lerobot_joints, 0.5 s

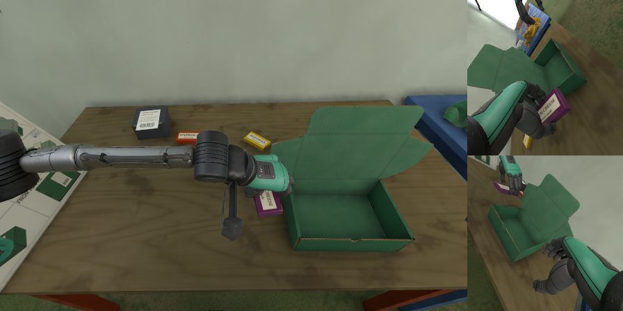R joints 60 109 -76 116 -38 36 109, 382 -380 951, 15 15 -98, 69 69 21, 60, tips 15 9 125, 21 85 125, 4 84 125, -12 85 121, -27 87 109. L joints 66 51 -80 130 44 -57 10, 398 29 913, 29 9 -95, -37 93 -2, 49, tips 14 -13 124, 21 -78 125, 4 -78 125, -13 -74 121, -27 -74 110. Torso joints 279. Base. Head 15 42. Camera 119 22 1333, 65 19 -73, 26 -97 -2
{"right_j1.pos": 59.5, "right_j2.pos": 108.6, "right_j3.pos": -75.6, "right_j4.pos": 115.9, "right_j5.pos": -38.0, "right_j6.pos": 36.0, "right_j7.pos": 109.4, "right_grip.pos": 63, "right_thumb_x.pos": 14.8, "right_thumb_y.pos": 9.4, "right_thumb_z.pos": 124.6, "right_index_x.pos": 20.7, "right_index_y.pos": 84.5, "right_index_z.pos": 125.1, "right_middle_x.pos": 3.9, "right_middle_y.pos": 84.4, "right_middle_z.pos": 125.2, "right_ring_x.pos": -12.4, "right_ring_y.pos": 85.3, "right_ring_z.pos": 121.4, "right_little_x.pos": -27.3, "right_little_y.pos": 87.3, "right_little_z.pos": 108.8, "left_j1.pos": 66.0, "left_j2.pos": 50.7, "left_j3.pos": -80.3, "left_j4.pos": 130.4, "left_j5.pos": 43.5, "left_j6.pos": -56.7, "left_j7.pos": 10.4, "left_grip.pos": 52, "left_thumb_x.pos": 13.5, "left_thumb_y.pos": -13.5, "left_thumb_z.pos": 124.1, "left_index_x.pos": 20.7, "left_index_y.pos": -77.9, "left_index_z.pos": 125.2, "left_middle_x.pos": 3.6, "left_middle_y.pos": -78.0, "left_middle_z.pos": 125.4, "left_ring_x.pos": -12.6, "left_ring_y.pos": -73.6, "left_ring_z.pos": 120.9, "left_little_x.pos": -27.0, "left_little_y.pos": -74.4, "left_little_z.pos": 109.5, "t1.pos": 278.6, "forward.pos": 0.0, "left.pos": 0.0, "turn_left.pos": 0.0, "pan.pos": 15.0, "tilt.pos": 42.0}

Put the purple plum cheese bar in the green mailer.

{"right_j1.pos": 59.6, "right_j2.pos": 108.7, "right_j3.pos": -75.6, "right_j4.pos": 115.8, "right_j5.pos": -37.9, "right_j6.pos": 36.0, "right_j7.pos": 109.3, "right_grip.pos": 63, "right_thumb_x.pos": 14.9, "right_thumb_y.pos": 9.1, "right_thumb_z.pos": 124.7, "right_index_x.pos": 20.7, "right_index_y.pos": 84.1, "right_index_z.pos": 125.1, "right_middle_x.pos": 3.9, "right_middle_y.pos": 84.3, "right_middle_z.pos": 125.2, "right_ring_x.pos": -12.4, "right_ring_y.pos": 85.3, "right_ring_z.pos": 121.4, "right_little_x.pos": -27.3, "right_little_y.pos": 87.7, "right_little_z.pos": 108.8, "left_j1.pos": 68.7, "left_j2.pos": 26.9, "left_j3.pos": -82.7, "left_j4.pos": 111.7, "left_j5.pos": 43.9, "left_j6.pos": -57.9, "left_j7.pos": 7.5, "left_grip.pos": 36, "left_thumb_x.pos": 13.6, "left_thumb_y.pos": -28.4, "left_thumb_z.pos": 122.1, "left_index_x.pos": 20.6, "left_index_y.pos": -70.1, "left_index_z.pos": 124.2, "left_middle_x.pos": 3.8, "left_middle_y.pos": -72.6, "left_middle_z.pos": 124.2, "left_ring_x.pos": -12.5, "left_ring_y.pos": -73.2, "left_ring_z.pos": 120.8, "left_little_x.pos": -27.0, "left_little_y.pos": -74.7, "left_little_z.pos": 109.5, "t1.pos": 278.4, "forward.pos": 0.1, "left.pos": 0.1, "turn_left.pos": 0.0, "pan.pos": 14.8, "tilt.pos": 42.0}
